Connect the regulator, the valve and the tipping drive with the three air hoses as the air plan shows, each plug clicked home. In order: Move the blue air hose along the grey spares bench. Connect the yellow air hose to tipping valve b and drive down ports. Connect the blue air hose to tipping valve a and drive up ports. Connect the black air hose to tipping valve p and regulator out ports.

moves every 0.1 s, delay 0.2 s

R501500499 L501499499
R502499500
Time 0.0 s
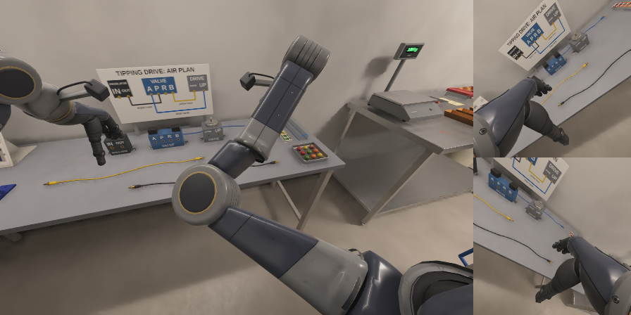C540 R524570366500600500483500598096t515488623i521606624m504606625r487607622l472604602e490560292 L417569340500600500517500402096t515512623i521394624m504394625r487393622l472396602e380562264 E490540

R505497502502501500500
R510493506504502500500e507505510
R515488510506503500500e511510515
R520484515508504500500e516511520
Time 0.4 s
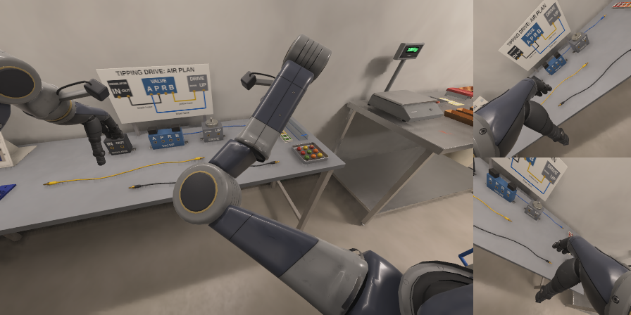C540 R525569367500600502483498599096t515488623i521606624m504606625r487607622l472604602e490560292 L417569340500600500517500402096t515512623i521394624m504394625r487393622l472396602e380562264 E490540

R524481518510505500500e521516525 L502499499
R528479519512505499500e527518527
R530479519512504498500e532520528
R530480519512504497500e539522529
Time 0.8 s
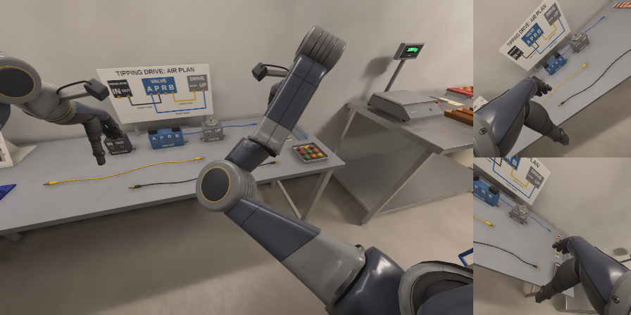C540 R533562375502599514490486598096t515488623i521606624m504606625r487607622l472604602e497565301 L417569340500600500517500402096t515512623i521394624m504394625r487393622l472396602e380562264 E490540

R530483518511503496500e544525527
R529489517509501495500e549526524
R528497516506499495500e553526520
R526506514504498496500e556527515
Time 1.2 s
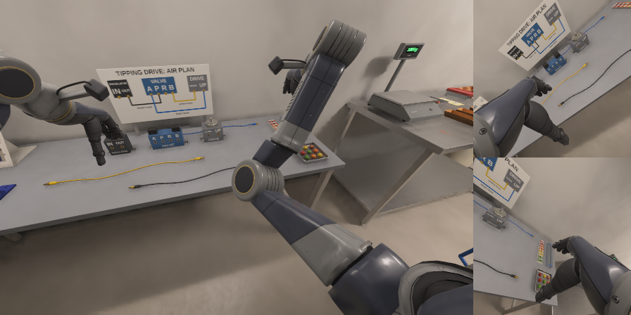C540 R546554384508595530493470595096t515488623i521606624m504606625r487607622l472604602e513574313 L417569340500600500517500402096t515512623i521394624m504394625r487393622l472396602e380562264 E490540

R525514511501498496500e558528509
R524523509497497497500e558524504
R523532506494496498500e556523498
R522538502493496500500e553524492
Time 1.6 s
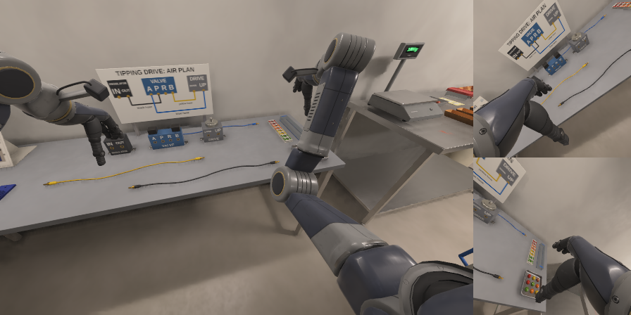C540 R557558390515593533488468594096t515488623i521606624m504606625r487607622l472604602e537585319 L417569340500600500517500402096t515512623i521394624m504394625r487393622l472396602e380562264 E490540

R521542498491497502500e549522488
R520543495490497503500e543518486
R518542492489498504500e537516485
R516538490490499505500e531513485
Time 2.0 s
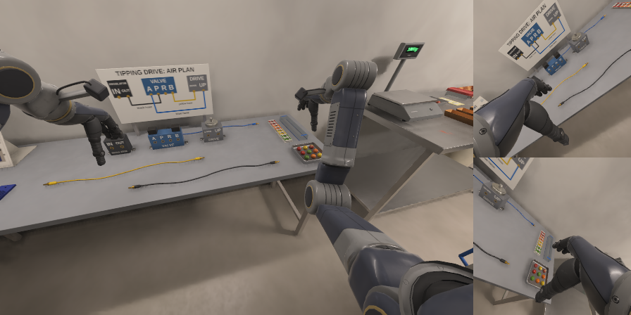C540 R566575390513597522484480597096t515488623i521606624m504606625r487607622l472604602e560595317 L417569340500600500517500402096t515512623i521394624m504394625r487393622l472396602e380562264 E490540

R513533489491499505500e525511486
R510527490493499504500e519508488
R507520492495499503500e514506491
R504511495497500502500e508503494
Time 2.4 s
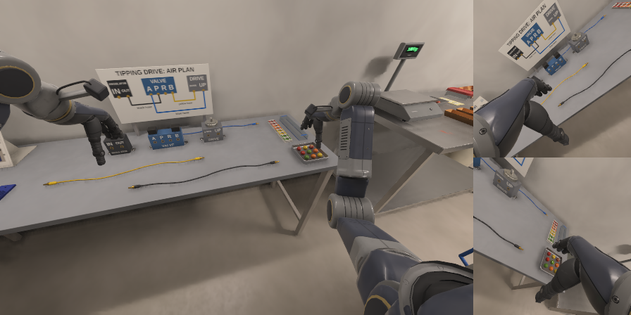C540 R572591386507599508483493598096t515488623i521606624m504606625r487607622l472604602e574601310 L417569340500600500517500402096t515512623i521394624m504394625r487393622l472396602e380562264 E490540

R502504497
hold
hold
hold
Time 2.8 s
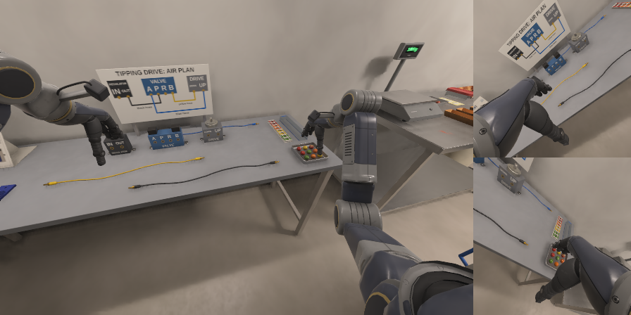C540 R574596384504600504483497598096t515488623i521606624m504606625r487607622l472604602e578603307 L417569340500600500517500402096t515512623i521394624m504394625r487393622l472396602e380562264 E490540

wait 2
R500499498
R500498497
hold
R500499499
hold
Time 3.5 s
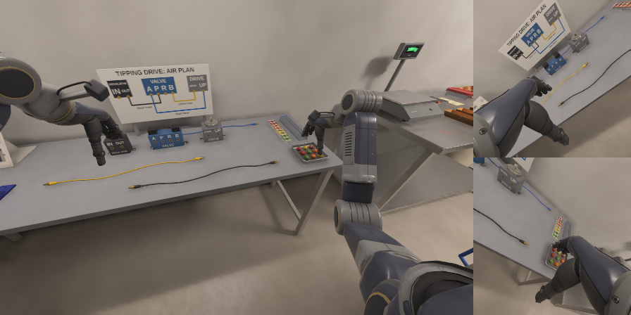C540 R574596384505600504483497598096t515488623i521606624m504606625r487607622l472604602e578603307 L417569340500600500517500402096t515512623i521394624m504394625r487393622l472396602e380562264 E490540

hold
Lm500503500
Li498500500m500520498r500513502l500503502
Li496500500m500547483r500546492l502524507
Li495500500m502556459r502561468l506556494
Lm502541454r503551450l507562465
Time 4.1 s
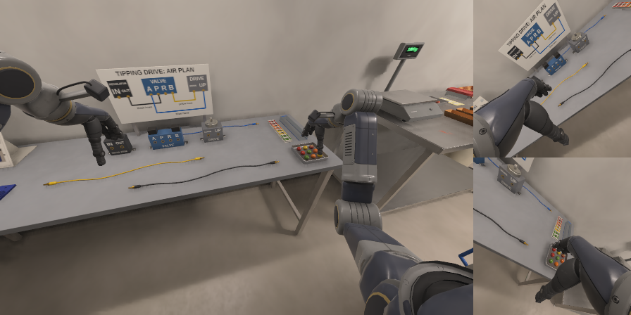C540 R574596384505600504483497598096t515488623i521606624m504606625r487607622l472604602e578603307 L417569340500600500517500402096t515512623i520394624m504406625r487400623l472397603e380562264 E490540

Li498500500m502517466r502523454l505539452
Lr501505474l501510465
Ll500498487
Lr500499497l500499496
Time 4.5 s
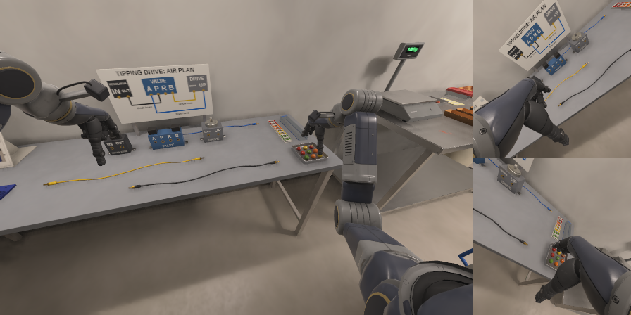C540 R574596384505600504483497598096t515488623i521606624m504606625r487607622l472604602e578603307 L417569340500600500517500402071t515512623i516396624m506456577r490460572l479463568e380562264 E490540

Rm500497500
Ri498500500m500480498r500487501l500497502 Lr500500499
Ri496500500m500453483r500460494l502476507 Ll501500499
Ri495500500m502444459r502439468l506444494
Rm502459454r503448451l507438465
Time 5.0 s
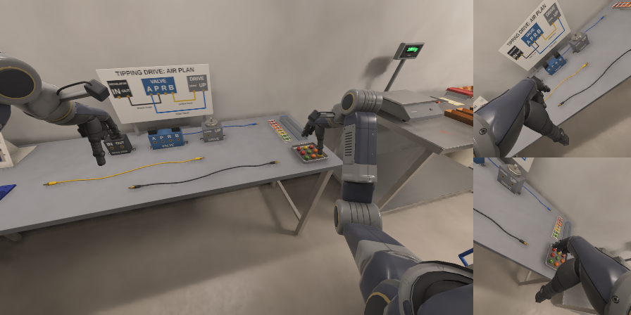C540 R574596384505600504483497598096t515488623i521606624m504601625r488604622l472604602e578603307 L417569340500600500517500402072t515512623i516395624m506457575r490460566l478461561e380562264 E490540

Ri498500500m502483466r502474452l505460454
Rr501495473l502489463
Rr500500490l500501487
Rl501500497
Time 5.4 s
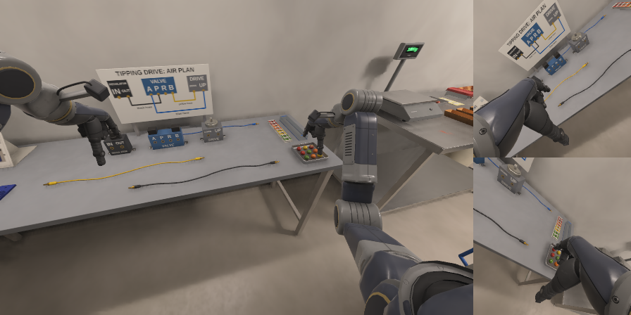C540 R574596384505600504483497598071t515488623i516604624m506544579r490540577l479538576e578603307 L417569340500600500517500402072t515512623i516395624m506457575r490460566l479461560e380562264 E490540

Rr500500499l501500498 B502500500
B507500501
B514499502
Rl500501499 B521499502
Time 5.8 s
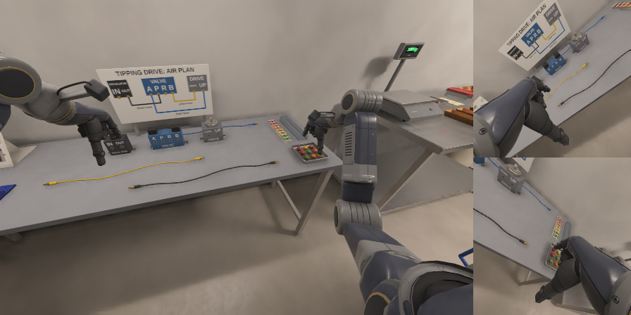C540 R574596384505600504483497598072t515488623i516605624m506543575r490540567l479538562e578603307 L417569340500600500517500402072t515512623i516395624m506457575r490460566l479461560e380562264 E490540

B528499503
B533499503
B538498504
B543498505
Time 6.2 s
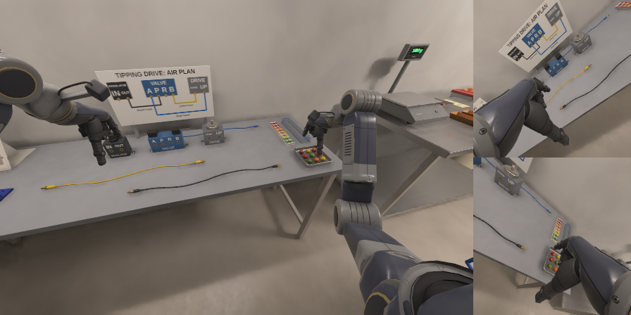C540 R574596385504600504483497598072t515488623i516605624m506543575r490540566l479539560e578603308 L416569341500600500517500402072t515512623i516395624m506457575r490460566l479461560e380562265 E490540

B548498505
B551498505
B553498506
B555498506
